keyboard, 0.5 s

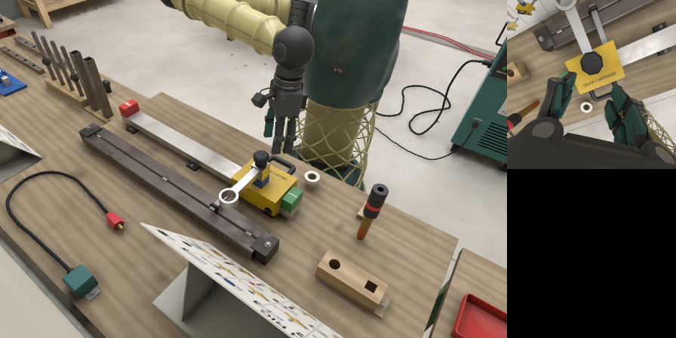R 68 546 646, -8 99 -8, -23 6 97, 61. Base. Camera 1611, 1 71 70, 100 -1 0

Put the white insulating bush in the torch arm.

> d43 f15 w25 k6 q18 j8
